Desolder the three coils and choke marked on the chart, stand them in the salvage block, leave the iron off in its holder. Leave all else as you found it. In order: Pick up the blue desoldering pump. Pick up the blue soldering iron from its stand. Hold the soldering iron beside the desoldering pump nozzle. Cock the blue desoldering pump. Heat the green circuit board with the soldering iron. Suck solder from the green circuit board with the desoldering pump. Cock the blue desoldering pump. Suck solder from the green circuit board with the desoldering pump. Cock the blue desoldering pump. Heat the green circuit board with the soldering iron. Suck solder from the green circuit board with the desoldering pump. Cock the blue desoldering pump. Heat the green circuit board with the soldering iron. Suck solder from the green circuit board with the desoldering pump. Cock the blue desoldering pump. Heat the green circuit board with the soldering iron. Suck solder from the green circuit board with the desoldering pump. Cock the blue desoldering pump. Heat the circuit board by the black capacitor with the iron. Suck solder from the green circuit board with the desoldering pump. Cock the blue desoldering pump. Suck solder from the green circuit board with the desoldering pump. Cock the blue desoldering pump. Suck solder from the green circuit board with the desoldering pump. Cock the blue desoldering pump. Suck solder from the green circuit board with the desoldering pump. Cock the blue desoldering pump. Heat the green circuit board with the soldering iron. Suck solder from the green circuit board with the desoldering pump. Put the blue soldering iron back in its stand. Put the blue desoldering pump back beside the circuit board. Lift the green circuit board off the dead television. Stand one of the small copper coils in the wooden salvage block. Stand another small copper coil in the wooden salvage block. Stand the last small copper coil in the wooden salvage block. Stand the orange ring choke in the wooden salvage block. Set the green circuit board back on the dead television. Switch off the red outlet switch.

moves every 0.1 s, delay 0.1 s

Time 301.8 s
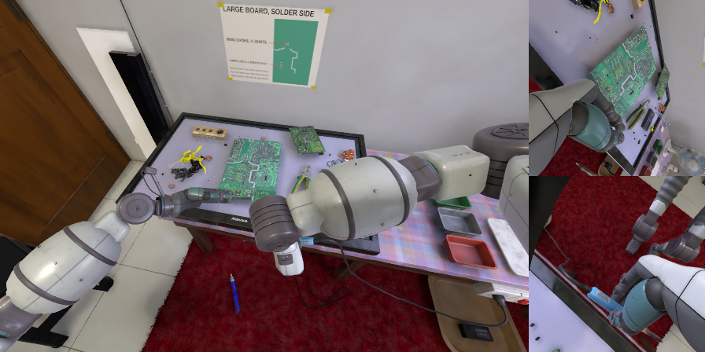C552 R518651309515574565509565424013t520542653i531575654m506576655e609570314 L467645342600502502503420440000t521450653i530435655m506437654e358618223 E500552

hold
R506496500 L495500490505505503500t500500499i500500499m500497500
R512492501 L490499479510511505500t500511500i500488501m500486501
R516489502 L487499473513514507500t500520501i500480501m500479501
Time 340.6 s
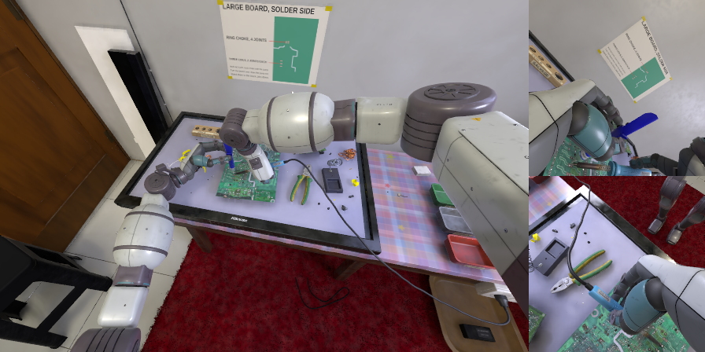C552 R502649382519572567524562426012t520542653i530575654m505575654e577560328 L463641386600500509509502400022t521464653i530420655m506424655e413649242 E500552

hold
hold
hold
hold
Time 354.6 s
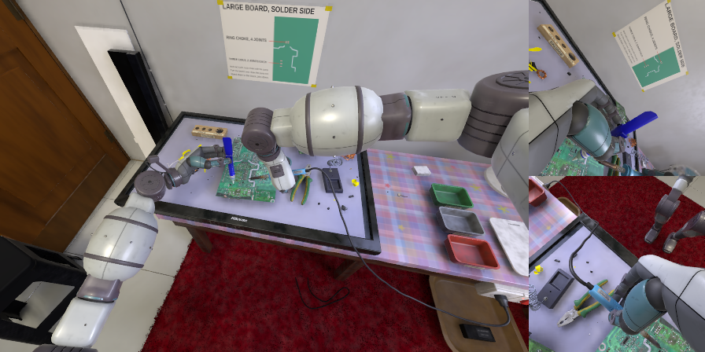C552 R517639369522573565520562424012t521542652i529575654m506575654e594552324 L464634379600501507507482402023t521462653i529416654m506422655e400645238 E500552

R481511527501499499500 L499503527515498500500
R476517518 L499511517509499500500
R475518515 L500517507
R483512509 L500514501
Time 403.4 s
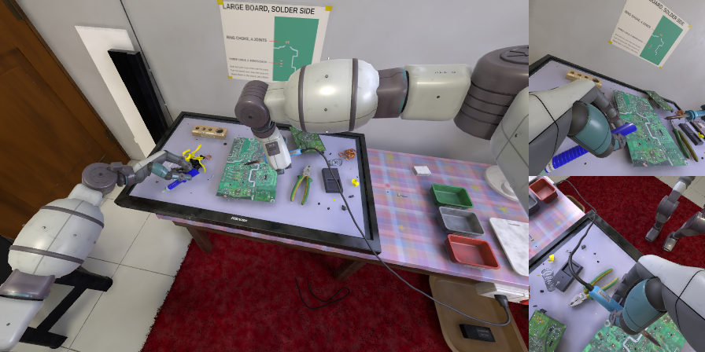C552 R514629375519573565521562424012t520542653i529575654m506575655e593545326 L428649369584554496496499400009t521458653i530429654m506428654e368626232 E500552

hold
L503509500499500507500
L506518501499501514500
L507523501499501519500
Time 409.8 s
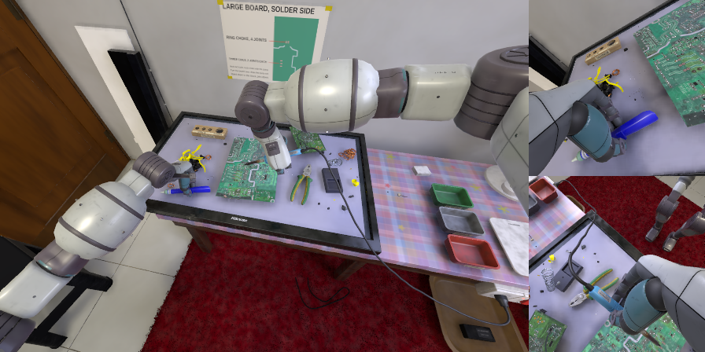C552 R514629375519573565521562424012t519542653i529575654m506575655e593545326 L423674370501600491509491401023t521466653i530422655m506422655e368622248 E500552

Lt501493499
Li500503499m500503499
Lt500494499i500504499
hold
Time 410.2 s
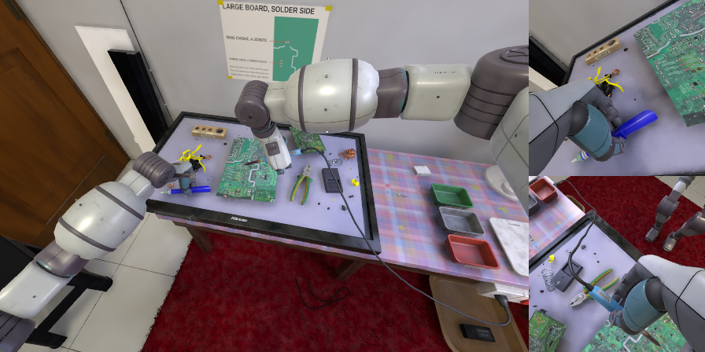C552 R514629375519573565521562424012t519542653i529575654m506575655e593545326 L423674370501600491509491401020t522464653i530423654m506424655e368622248 E500552

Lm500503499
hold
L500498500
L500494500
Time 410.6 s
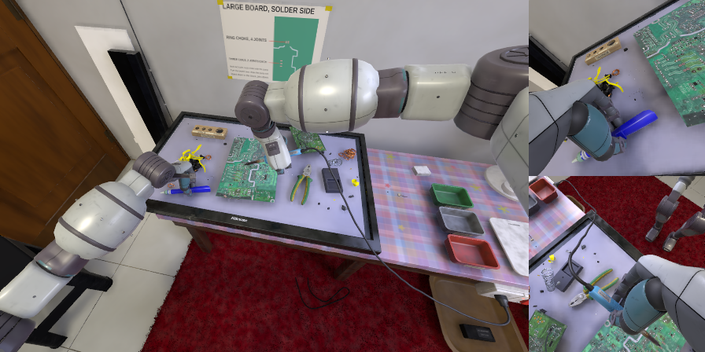C552 R514629375519573565521562424012t519542653i529575654m506575655e593545326 L423674370501600491509491401020t521464653i530423654m506424655e368622248 E500552

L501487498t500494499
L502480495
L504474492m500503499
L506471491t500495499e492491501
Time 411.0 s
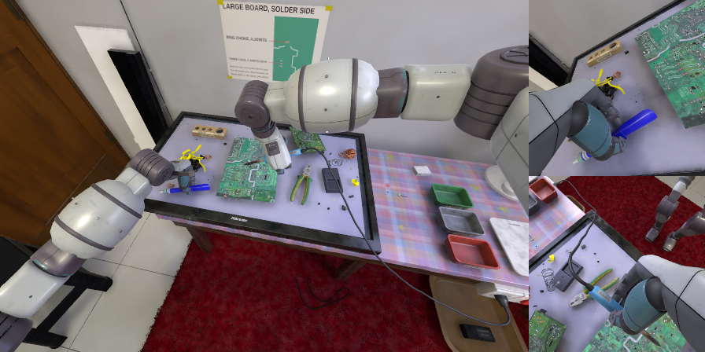C552 R514629375519573565521562424012t519542653i529575654m506575655e593545326 L423668369501600491509491401014t521460653i530425654m506426654e367620248 E500552

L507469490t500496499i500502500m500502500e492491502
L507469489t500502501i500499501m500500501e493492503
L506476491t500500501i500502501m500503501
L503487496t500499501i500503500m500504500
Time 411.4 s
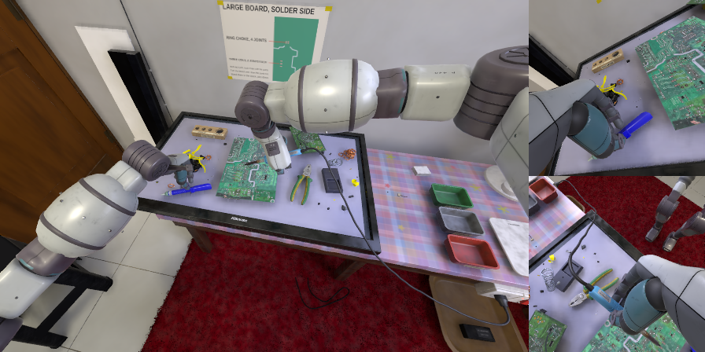C552 R514629375519573565521562424012t519542653i529575654m506575655e593545326 L426657365501600492509492401011t521458653i530426654m506427654e364618249 E500552

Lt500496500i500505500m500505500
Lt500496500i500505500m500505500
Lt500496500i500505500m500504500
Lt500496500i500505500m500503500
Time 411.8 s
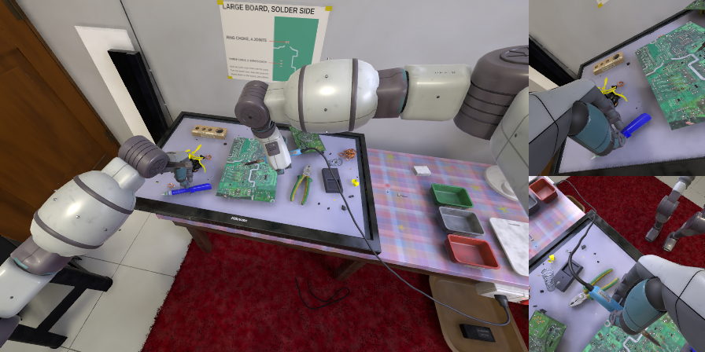C552 R514629375519573565521562424012t519542653i529575654m506575655e593545326 L426655364501600491509491401003t522455653i530431655m506433655e364617249 E500552

Ri501480492m500491496 L499501503t500503500i500496500m500494500
L497503509499500500500t500507500i500491500m500489500
L496505516497500500500t500511500i500487500m500487500
L495506519497500500500t500511500i500488500m500488500
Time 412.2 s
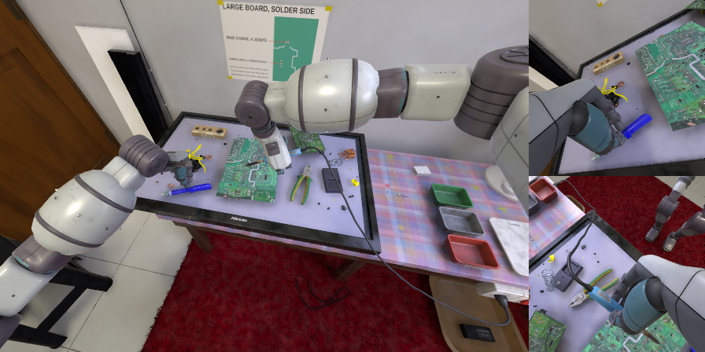C552 R514629375519573565521562424012t519542652i531574654m506576655e593545326 L426655367501600490509490401010t522457653i530427655m506427654e365617252 E500552

L495506519497500500500t500511500i500489500m500489500
L494506518497500500500t500509500i500491500m500492500
L494505518497500499500i500495500m500495500
L494506519497500500500
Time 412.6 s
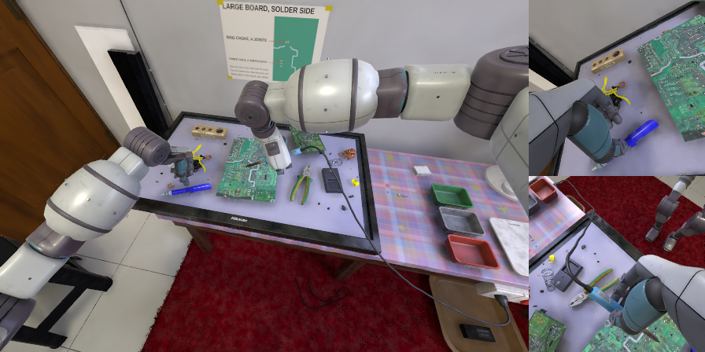C552 R514629375519573565521562424012t519542652i531574654m506576655e593545326 L424658374501599485509485402036t522470653i530414655m506414654e368617258 E500552

L496505516498501500500
L498503509
hold
hold
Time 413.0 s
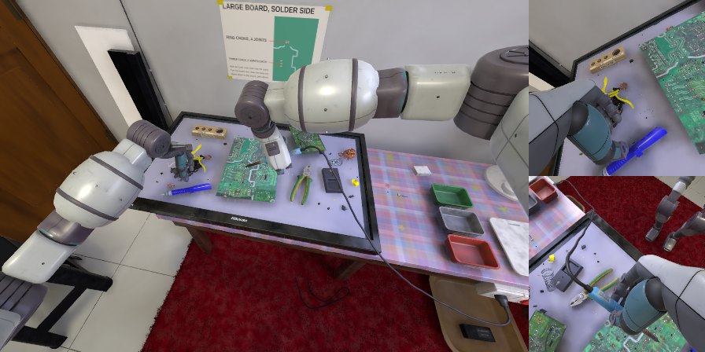C552 R514629375519573565521562424012t519542652i531574654m506576655e593545325 L422660379501598482508482402038t521471653i530413655m505412654e370617262 E500552

hold
Rt502529489i498481493 L502509491501495500500
L505518483501491500500
L506524480501490500500
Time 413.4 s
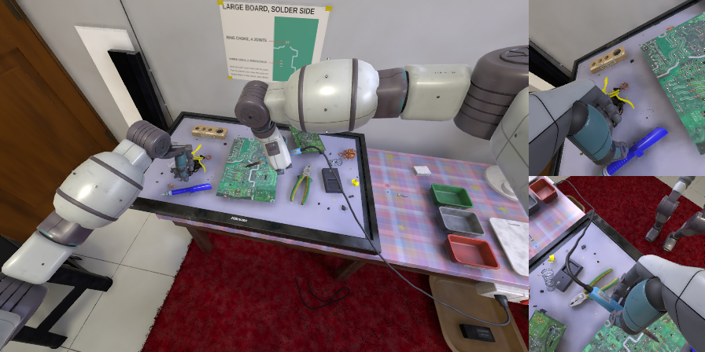C552 R514629375519573565521562424012t519542653i530575654m506576655e593545325 L423662377502599483512483402038t521471653i530413655m505412654e371619258 E500552

L504521486501492500500
L502520492
L502517497
L501515499
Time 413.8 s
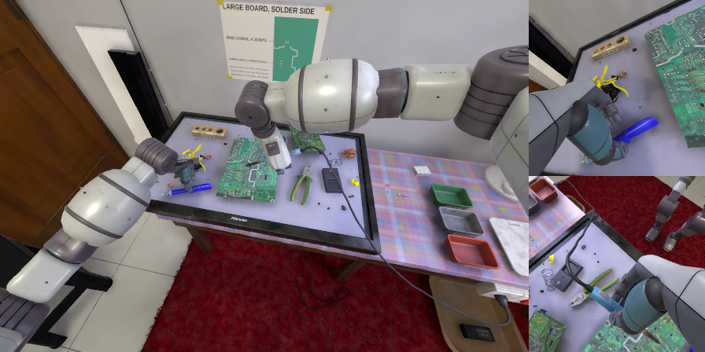C552 R514629375519573565521562424012t519542653i529575654m505576655e593545326 L424670372504599485520484403039t521471653i530413655m505412654e372623254 E500552

L500512500
hold
L500502500
hold
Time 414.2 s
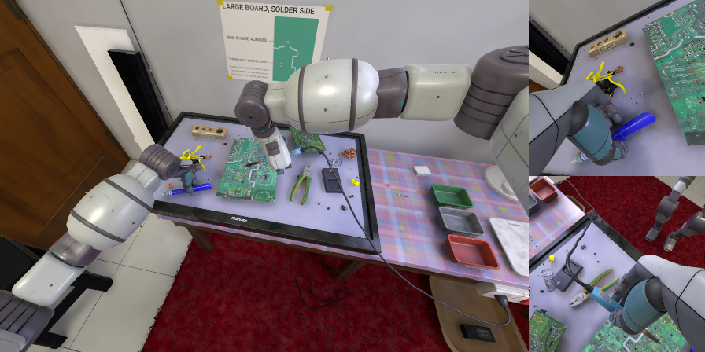C552 R514629375519573565521562424012t519542653i529575654m505576655e593545326 L424674372503599484520484403039t521471653i530413655m505412654e373624253 E500552

hold
hold
Lt500496500i500504500m500503500
Lt500495500i500505500m500505500
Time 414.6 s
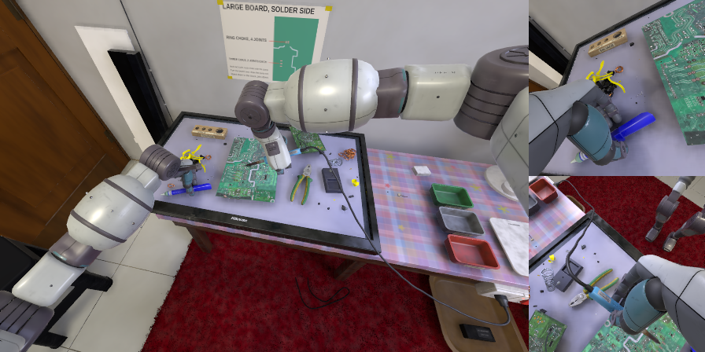C552 R514629375519573565521562424012t519542653i529575654m505576655e593545326 L424674372503599484520484403038t521471653i530413655m505412654e373624253 E500552

Lt500495500i500505500m500505500
Lt500496500i500505500m500505500
Lt500496500i500505500m500505500
Li500505500m500505500
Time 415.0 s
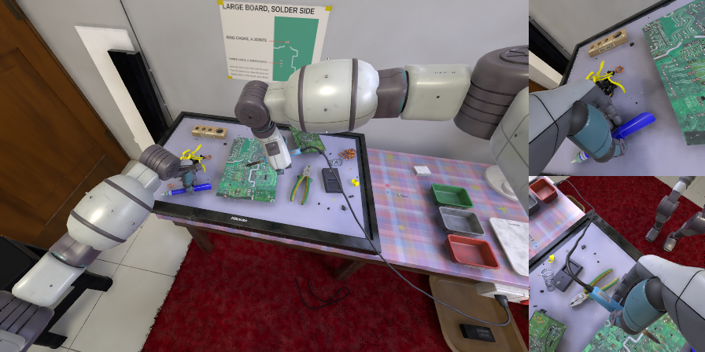C552 R514629375519573565521562424012t519542653i529575654m505576655e593545326 L424674372503599485520484403025t522465653i530420655m506419654e373624253 E500552

Lt500496500i500506500m500505500
Lt500496500i500506500m500505500
Lt500501500i500500499m500505500
Lt500497499i500503499m500501499
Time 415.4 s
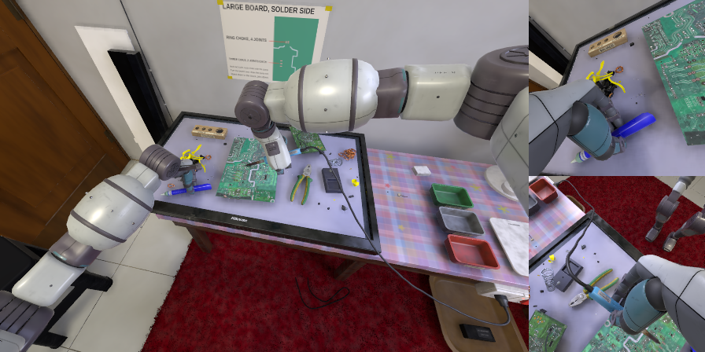C552 R514629375519573565521562424012t519542653i529575654m505576655e593545326 L424674372503599485520484403019t522463654i530424655m506424655e373624253 E500552

Rt504529489i500480492 Lt500492498i500505498
Lt501487497i500508498m500501499
Lt501487497i500508498m501503499
hold
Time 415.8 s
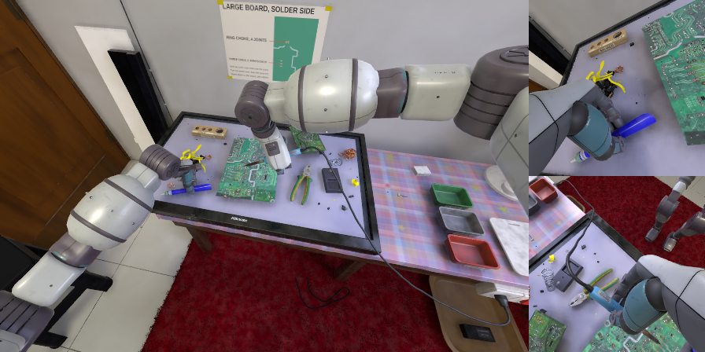C552 R514629375519573565521562424012t519542653i529575654m505576655e593545326 L424674372503599485520484403017t521462653i530426654m505424654e373624253 E500552

Li499508498m500504499
hold
hold
Lt501491498i500506498m500502499
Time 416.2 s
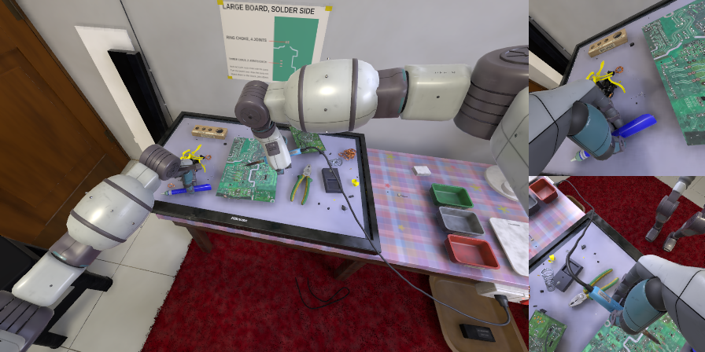C552 R514629375519573565521562424012t519542653i529575654m505576655e593545326 L424674372503599485520484403016t521462653i530426655m506425655e373624253 E500552

Lt500497499i500502499m500501499
Lt500501500i500499500m500499500
hold
Li500499500m500499500
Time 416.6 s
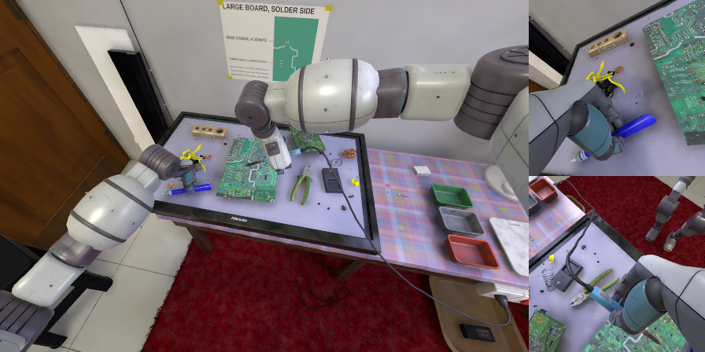C552 R514629375519573565521562424012t519542653i529575654m505576655e593545326 L424674372503599485520484403019t521464653i530425655m505424654e373624253 E500552

Lt500501500i500499500m500498500
Lt500503500i500497500m500496500
Lt500507500i500491500m500493500
Lt500507500i500490500m500492500
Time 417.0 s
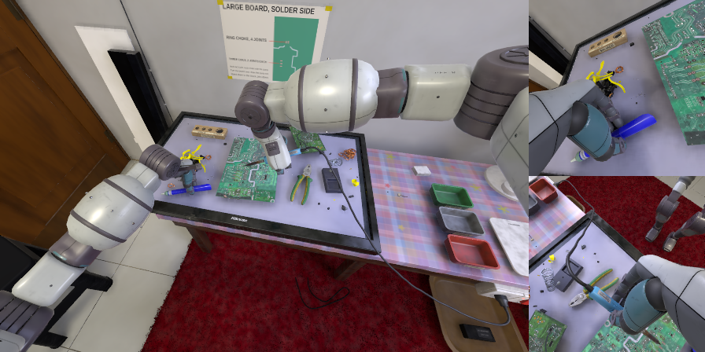C552 R514629375519573565521562424012t519542653i529575654m505576655e593545326 L424674372503599484520484403024t521466653i530423655m505421654e373624253 E500552

Lt500503500i500493500
Li500498500
hold
hold
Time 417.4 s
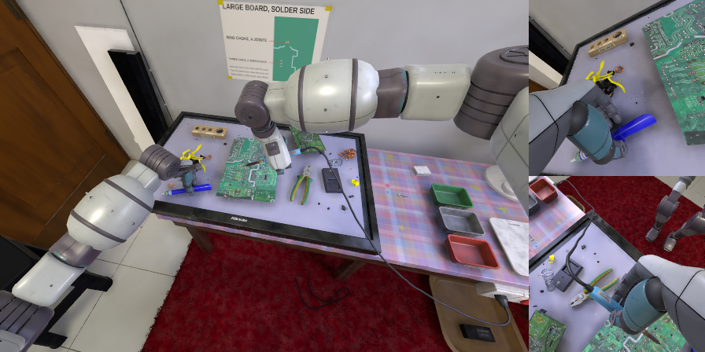C552 R514629375519573565521562424012t519542653i529575654m505576655e593545326 L424674372503599484520484403036t521470653i530414655m505414654e373624253 E500552

L500501500
L500502499
L500503499
L500503499
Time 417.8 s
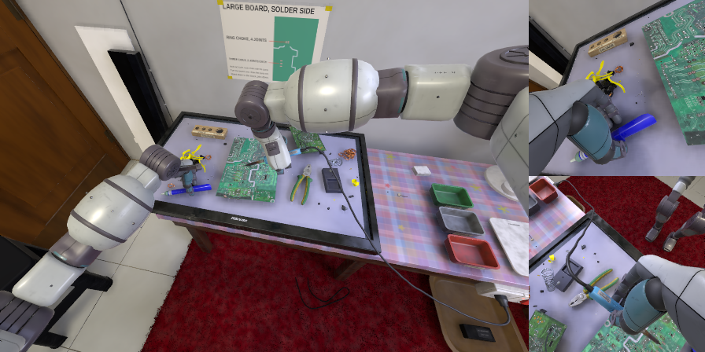C552 R514629375519573565521562424012t519542653i529575654m505576655e593545326 L424674372504599485520484403036t521470653i530414655m505414654e373624253 E500552

hold
hold
Lt500495500i500504500m500504500
L500503499t500494500i500505500m500505500
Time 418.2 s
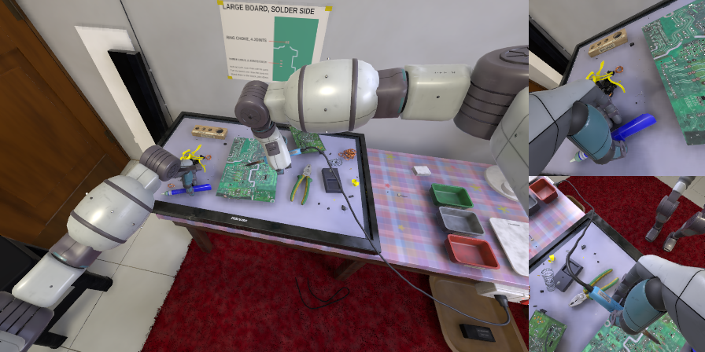C552 R514629375519573565521562424012t519542653i529575654m505576655e593545326 L424674372504599485520485403035t521470653i530415655m505414654e373624253 E500552

Lt500494500i500505500m500505500
Lt500495500i500505500m500505500
Lt500495500i500505500m500505500
Lt501500500i500505500m500505500
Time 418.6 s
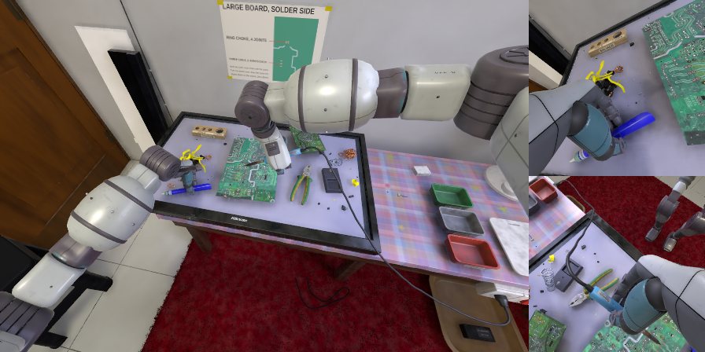C552 R514629375519573565521562424012t519542653i529575654m505576655e593545326 L424674372504599485520485403023t521464653i530421655m505420655e373624253 E500552

Lt500498500i500501500m500501500
Lt501493498i500503499m500501499
Lt501488497i500505498m501501499
Lt501486496i500507497m501503498
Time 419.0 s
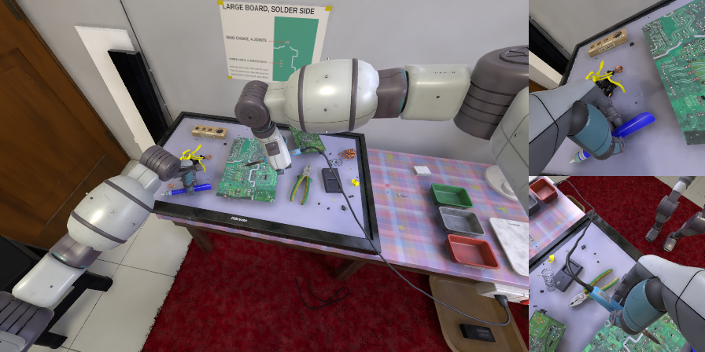C552 R514629375519573565521562424012t519542653i529575654m505576655e593545326 L424674372504599485520484403020t521463654i530423655m505423655e373624253 E500552

Lt501488497i500507498
Lt501488497i500508498m500504499
hold
hold
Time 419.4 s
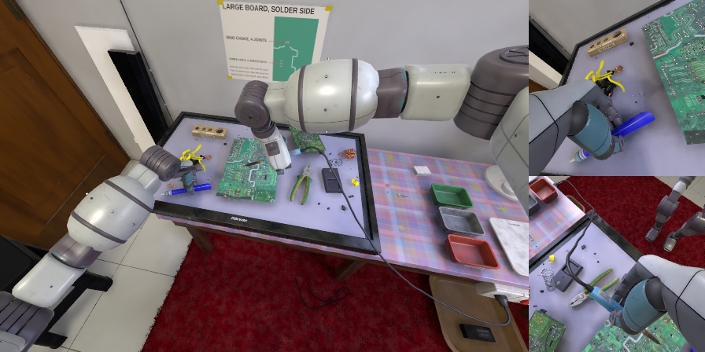C552 R514629375519573565521562424012t519542653i529575654m505576655e593545326 L424675372504599485520484403018t522462653i530423654m506423654e373624253 E500552

hold
L500501500
L500500500
hold
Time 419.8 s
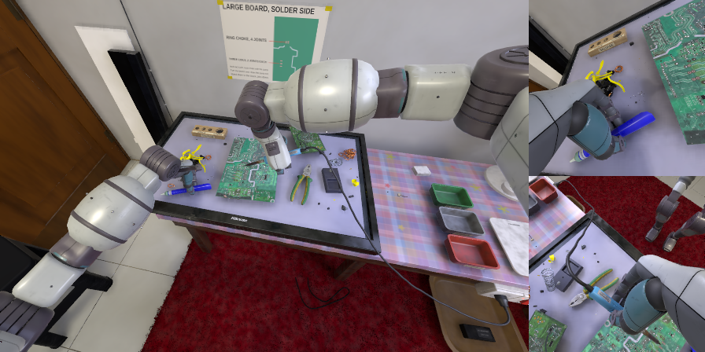C552 R514629375519573565521562424012t519542653i529575654m505576655e593545326 L424675372504599485520484403018t522462653i530423655m506423654e373624253 E500552

L500499500
hold
L500499500
L500498500e497497501
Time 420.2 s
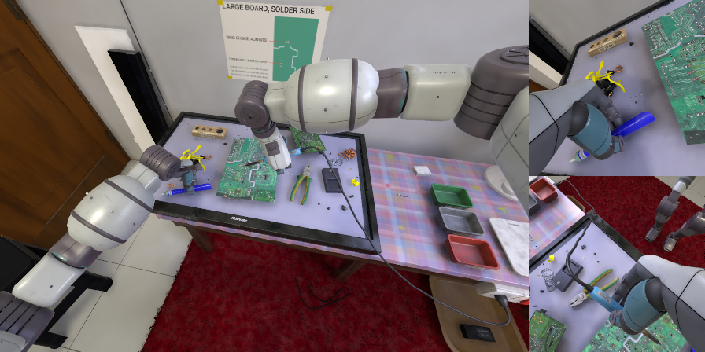C552 R514629375519573565521562424012t519542653i529575654m505576655e593545326 L424674372503599484520484403018t521462653i530423655m506423655e373624253 E500552

L500497500
L500494500
L500493500
L500490500
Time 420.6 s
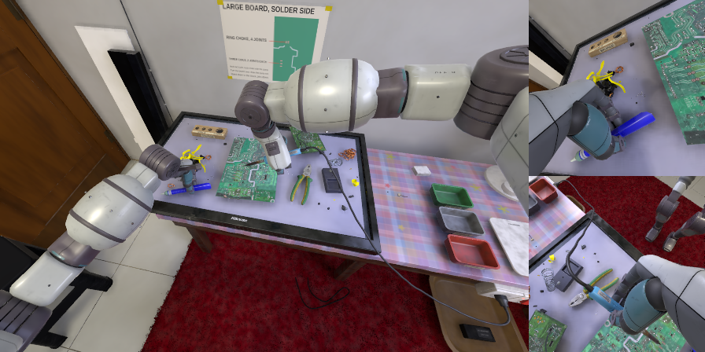C552 R514629375519573565521562424012t519542653i529575654m505576655e593545326 L424673372503599485520484403018t521462653i530423655m506423655e372623253 E500552

L500489500
L500486500
L500485500
L500490500
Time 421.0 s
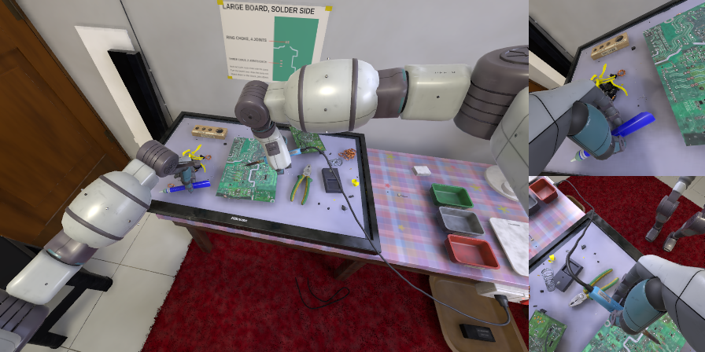C552 R514629375519573565521562424012t519542653i529575654m505576655e593545326 L424668372504599485520484403018t521462653i530423655m506423655e371622254 E500552

hold
hold
L500500500
hold
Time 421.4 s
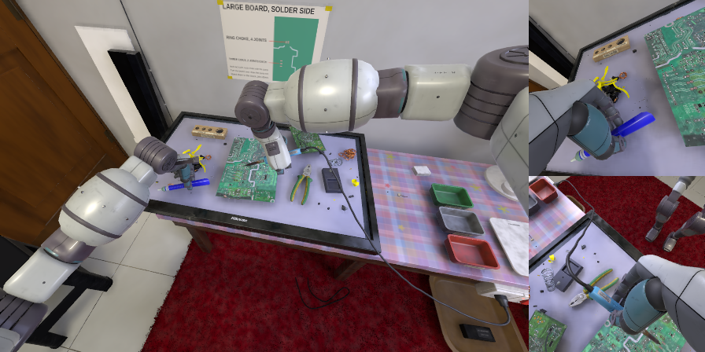C552 R514629375519573565521562424012t519542653i529575654m505576655e593545326 L424666372504599485520484403018t521462653i530423655m506423655e371622254 E500552

L501499499500499500500
L505495495497496497500
L509491490494491494500
L513487488493489491500
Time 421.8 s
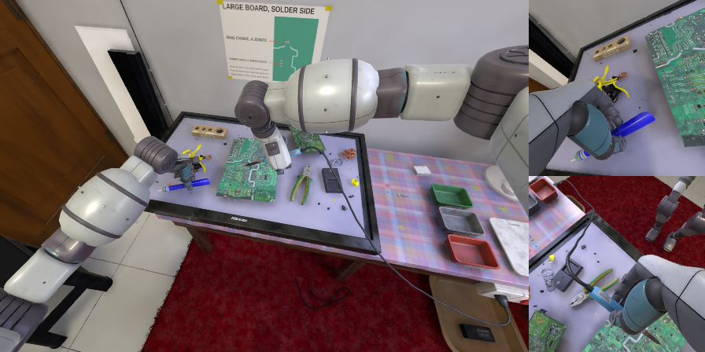C552 R514629375519573565521562424012t519542653i529575654m505576655e593545326 L426665370507598482523481405018t521462653i530423655m506423655e372622255 E500552

R502499498 L513487486492488491500
R512496484 L514489485492488491500
R524494468 L514491485492488491500
R524499454500501502500 L516493483492488491500
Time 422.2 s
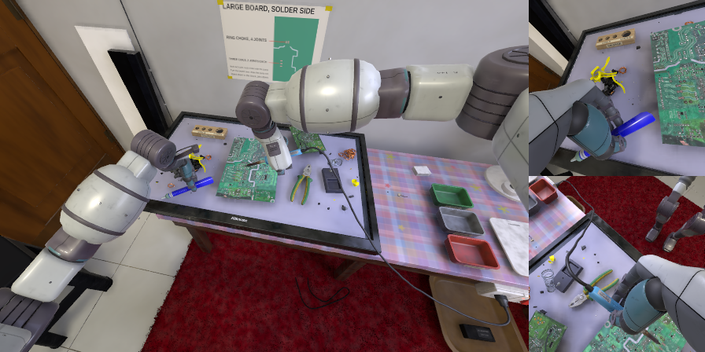C552 R517628371519573565521562424012t519542653i529575654m505576655e599544323 L432661364523594475536468412018t521462653i530423655m506423655e377626254 E500552

R515506448500502503500e528505486 L516493482491488491500
R505514445500503504500e520509489 L516496481491488491500
R500517445500503504500e514512491 L515498482491488491500
R499519444500503504500e513517491 L516499481492488491500
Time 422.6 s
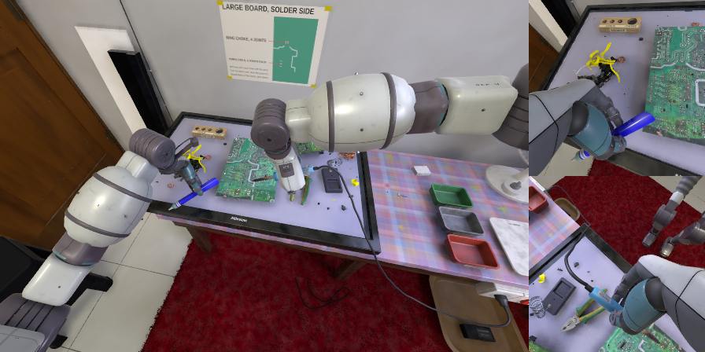C552 R522631351517574565516563424012t519542653i529575654m505576655e608547318 L439658357539587471545454424018t521462653i530423655m506423655e381630252 E500552

R500518443500503504500e511518491 L517498481492488492500
R500518443500503505500e510519491 L516499480492488492500e510510490
R499518444499503505500e508520492 L516498480492488491500e504506491
R499518444499503505500e507522492 L516499479491489491500e496501490
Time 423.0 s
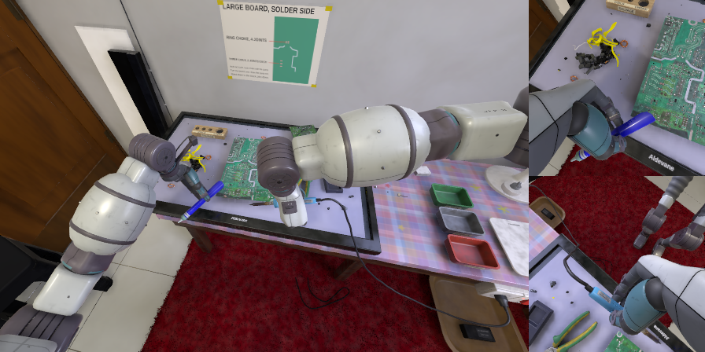C552 R521638331516574566510565425012t519542653i529575654m505576655e612553316 L445657350553580470550442436018t521462653i530423655m506423655e385634249 E500552

R499518444500503504500e505523492 L516499480492489491500e492498490
R498518445500503504500e502525492 L516499480492488491500e489497488
R497520447500503505500e499528493 L515501479492488490500e488497486
R491523453500502505500 L515502478492488490500e489497484
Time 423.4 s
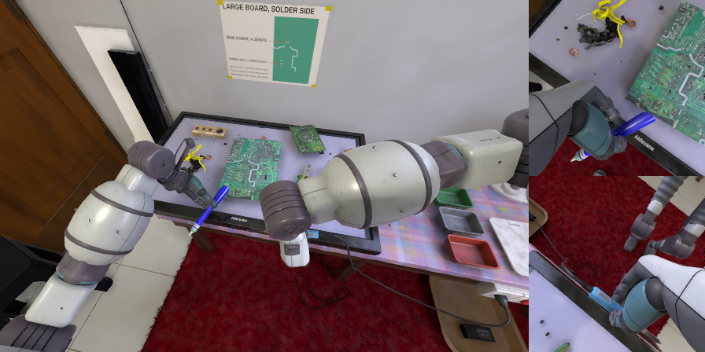C552 R521645309514575565503565424012t519542653i529575654m505576655e613563313 L452656342567569472552430451018t521462653i530423655m506423655e382634244 E500552

R484528459500502504500 L514504477491488491500e496503480
R475534468499502503500m501491497 L515505475491488491500e504509475
R469539475499502503500 L515506474492488490500
R466541479500502503500 L514508474492488490500
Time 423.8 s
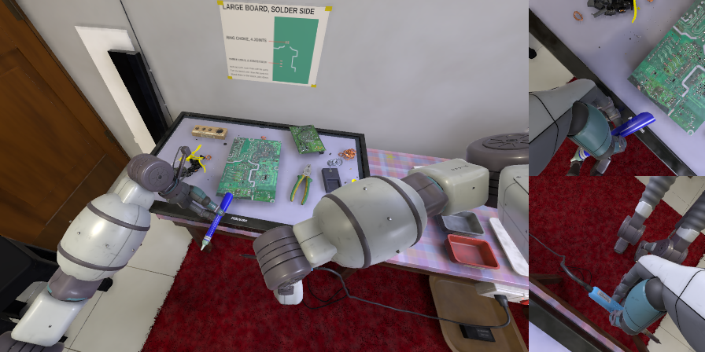C552 R513659291512575565496566425013t519542653i529575654m506576655e604580312 L460657332581555479548417471018t521462653i530423655m506423655e382636233 E500552

R465541479500502504500 L513509474492488491500
R464542479500501504500 L513510473492489491500
R465542480500501504500 L513510473492489491500
R469543484500501503500 L515511475493489491500
